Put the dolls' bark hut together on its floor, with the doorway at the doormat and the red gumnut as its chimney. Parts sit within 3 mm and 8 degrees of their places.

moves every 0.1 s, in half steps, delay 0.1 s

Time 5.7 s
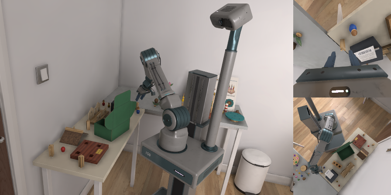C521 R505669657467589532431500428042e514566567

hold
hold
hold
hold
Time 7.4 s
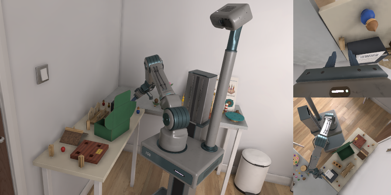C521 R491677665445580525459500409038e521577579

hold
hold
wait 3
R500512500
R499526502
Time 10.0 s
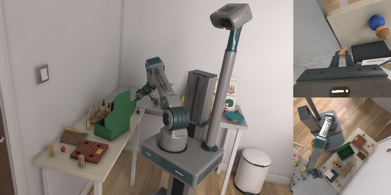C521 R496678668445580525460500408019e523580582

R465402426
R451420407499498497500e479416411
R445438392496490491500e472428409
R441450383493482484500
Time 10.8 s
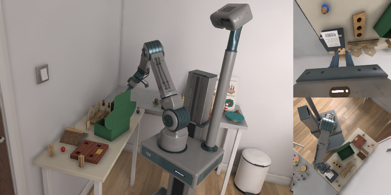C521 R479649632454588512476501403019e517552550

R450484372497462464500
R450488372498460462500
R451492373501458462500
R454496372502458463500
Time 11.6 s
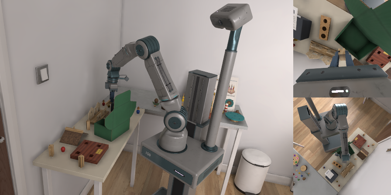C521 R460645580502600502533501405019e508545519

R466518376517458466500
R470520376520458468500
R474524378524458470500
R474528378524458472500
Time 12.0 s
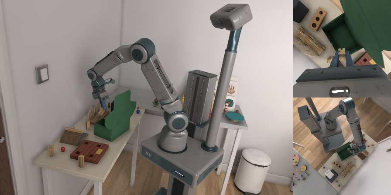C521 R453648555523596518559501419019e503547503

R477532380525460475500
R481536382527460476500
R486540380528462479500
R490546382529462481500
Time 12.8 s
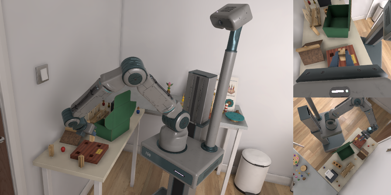C521 R446664506526570567593500464019e496563464

R510534441514482496500
R507520467508490498500
R502508488
hold
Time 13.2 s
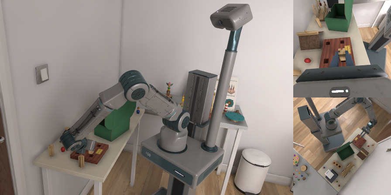C521 R448671493518561577597500477019e498571451

hold
hold
hold
hold
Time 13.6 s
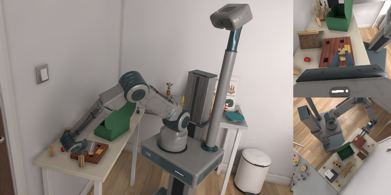C521 R448671493518560578597500477019e498572451

hold
R499502502
R501506503502500501500
R500510504
R501512503
R501512503
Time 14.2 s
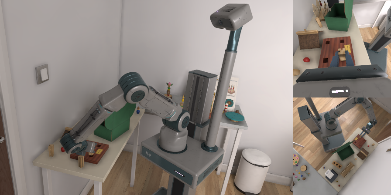C521 R448673493518560578597501477019e497573450

R500512500
R500512500
R500512500
R500512500
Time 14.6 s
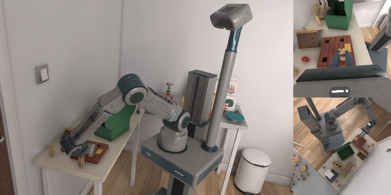C521 R448675493518560578597501477019e496574450

R500512500
R500512500
hold
hold
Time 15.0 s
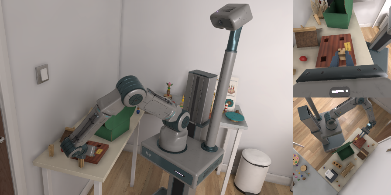C521 R448677493518560578597501477019e495576449

R500500500
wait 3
R500500500500500500513
hold
hold
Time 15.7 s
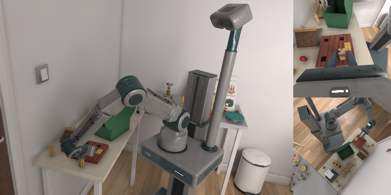C521 R448677493518560578597501477032e495576449

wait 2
R500484500
R500468500500502500510
R501452498492510502500
R505448496484524505500
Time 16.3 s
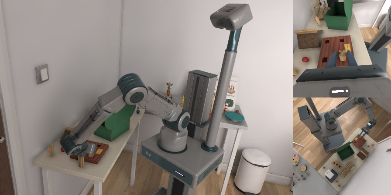C521 R448673493519560578597501476042e496574450

R504454493474540511500
R506468489467552514500
R503476486464556519500
R502478485464558524500
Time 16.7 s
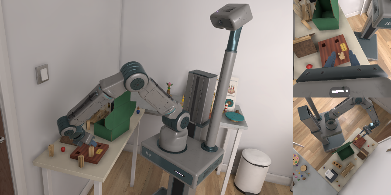C521 R449665491533576557586501449042e497565460

R498480483467558527500
R495482481470558529500
R490488476475558532500
R488494473478558536500
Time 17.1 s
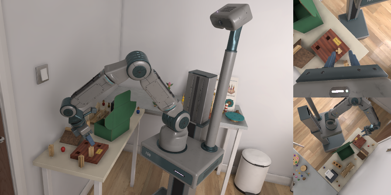C521 R448661488532592524558501418042e500556472

R485506473481558538500
R483514477485558540500
R482520479489558540500
R481518480493558542500
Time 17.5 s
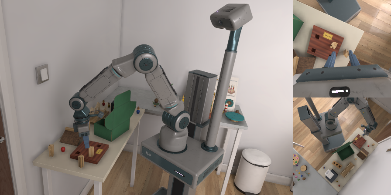C521 R445663482511599503519501402042e506549477

R482518483499556543500
R482518488504556543500e537496459
R482520488509558542500
R482520490512556541500
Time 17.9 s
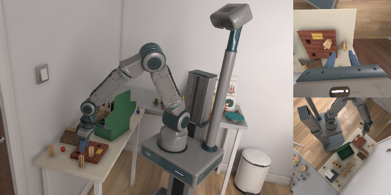C521 R441667479482598504478500402042e513547473

R484520491513550535500
R489516496512542527500
R492510498510530519500
R496506498508516511500
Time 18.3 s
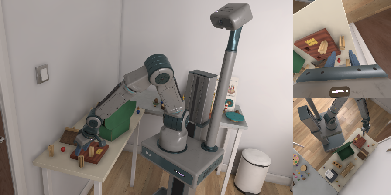C521 R438670478465591522447500415042e520554454

R497502501504506505500
hold
R500500500
hold
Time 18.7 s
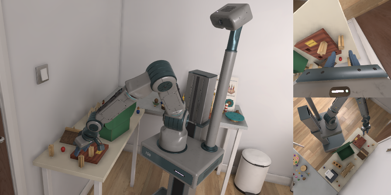C521 R438671478463589526443500418042e522558447

hold
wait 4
R499510502
R500524504500502500500
R500542504
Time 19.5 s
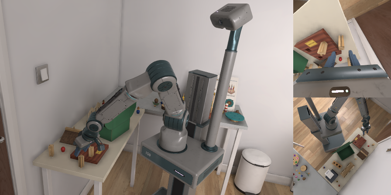C521 R438671478463589526443500418042e522558447

R502550501
R500540500
R500524500
R500510500
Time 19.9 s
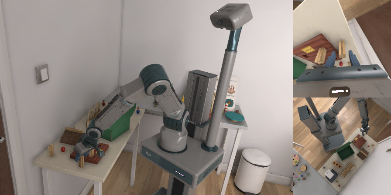C521 R438680478463589527443501418042e516562446

hold
hold
R500498500499500502460
R500500500499500502460
R500500500500500500460
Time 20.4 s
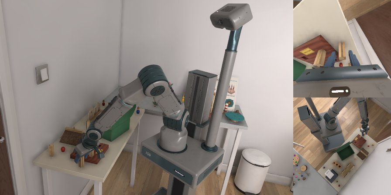C521 R438681478463589526443500418042e515563446

R500502500501500498481
hold
hold
hold
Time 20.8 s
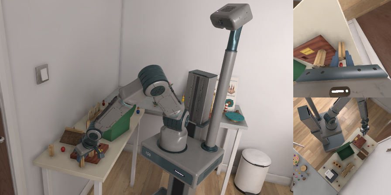C521 R438681478463589527443500418019e515563446

hold
R500488500500496500500
R496472503500488500500
R485450506500472500500
R473438512500454500500
R461432517500440500500
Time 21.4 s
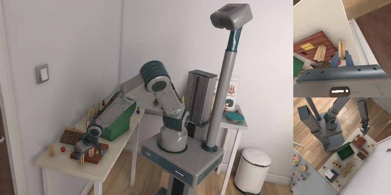C521 R437676478460589523451501413019e517558451

R456432521500434500500
R456434521500434500500e487450644
R460438523500438500500e493464629
R466442525500438500500e495476612
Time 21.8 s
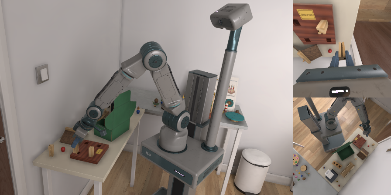C521 R429663483455589504493501400019e514545478

R467442527500434500500e497484601
R474446534500432500500e497492592
R487454543500430500500e498498581
R506488542498430499500
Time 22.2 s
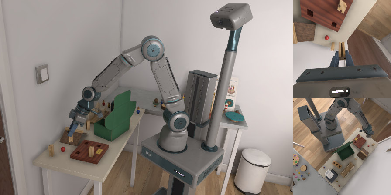C521 R422651488458589484537501407019e513541499

R525532530498430499500
R530568516500430500500
R528582511500430500500
R520582509500436500500
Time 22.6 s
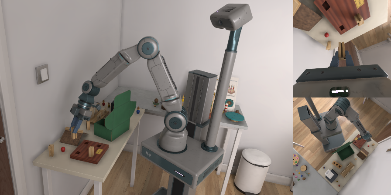C521 R426655494471589465577500436019e508544513

R512576507500444500500
R507556504500458500500
R504536502500474500500
R502518501502486501500
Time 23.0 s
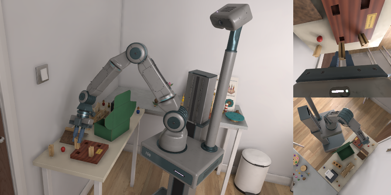C521 R429670495487589456596499471019e496553521

hold
hold
hold
hold
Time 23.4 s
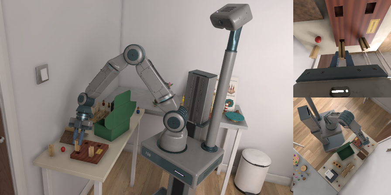C521 R429672496490589456597500477019e494555522

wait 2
R500502500
R501506498
R502510496
R502512496
R501512498
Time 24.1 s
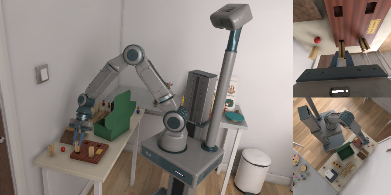C521 R429674495490589456597500477019e494555522

R502512501
R502512501
R500512500
R500512500
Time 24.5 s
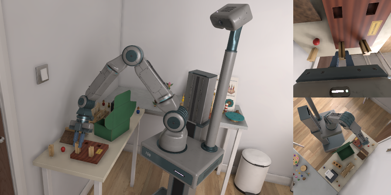C521 R429676495490589456597500477019e492556523

R500512500
R500512500
R500510500
hold
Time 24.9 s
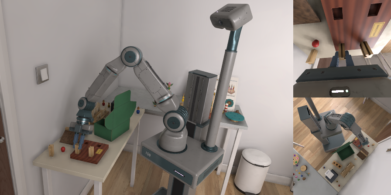C521 R429679495490589456597500477019e491558524

hold
R500502500500500500513
hold
R500500500
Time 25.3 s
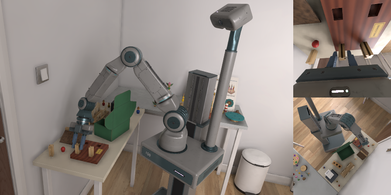C521 R429679495489589456597500477032e491558524

hold
hold
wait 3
R500486500
R500468500500502500510
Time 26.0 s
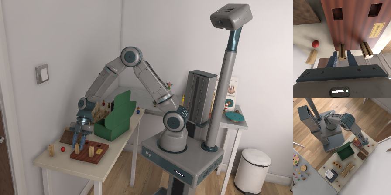C521 R429679495489589456597500477032e491558524

R500440500500516500500
R500418500500534500500
R503404499498552499500
R504400497498562499500
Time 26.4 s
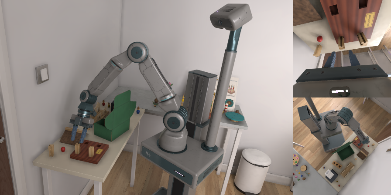C521 R429665495482589458592500462042e498551520

R507402495500568500500
R510404494499570502500
R513408493499570502500
R513412493498568499500
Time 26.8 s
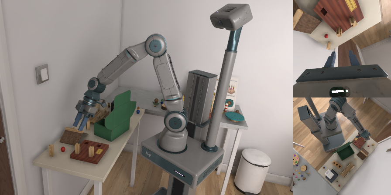C521 R431645494464589470564500423042e518539510

R511420492498564499500
R509428491500560500500
R499448490499560502500
R480472487499562502500
